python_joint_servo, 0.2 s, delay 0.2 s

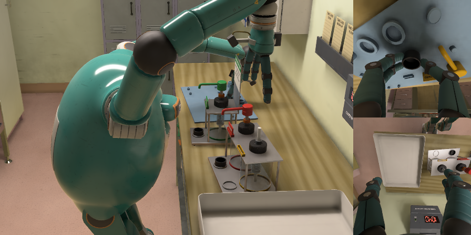R joints 4 139 33 86 139 -107 -67, 342 -351 449, 0 0 -100, 0 100 0, 126, tips 0 -75 146, 12 74 147, -12 74 147. L joints 82 65 -84 50 -85 92 -115, 499 518 39, -29 15 -94, -45 -89 0, 32, tips 0 25 145, 12 -24 147, -12 -25 147. Torso joints 471. Base. Camera 1 -1374 868, 12 89 -43, 99 -13 0
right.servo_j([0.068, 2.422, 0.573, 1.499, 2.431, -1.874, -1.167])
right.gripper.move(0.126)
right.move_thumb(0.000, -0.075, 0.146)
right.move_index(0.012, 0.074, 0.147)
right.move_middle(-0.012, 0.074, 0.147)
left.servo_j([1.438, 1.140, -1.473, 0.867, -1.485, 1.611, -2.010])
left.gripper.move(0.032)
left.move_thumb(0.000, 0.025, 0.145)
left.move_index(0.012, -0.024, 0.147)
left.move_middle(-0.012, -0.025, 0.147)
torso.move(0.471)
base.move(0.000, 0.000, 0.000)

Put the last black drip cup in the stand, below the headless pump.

left.servo_j([1.546, 1.335, -1.446, 1.246, -1.506, 1.709, -2.019])
left.gripper.move(0.018)
left.move_thumb(0.000, 0.018, 0.143)
left.move_index(0.012, -0.018, 0.145)
left.move_middle(-0.012, -0.020, 0.146)
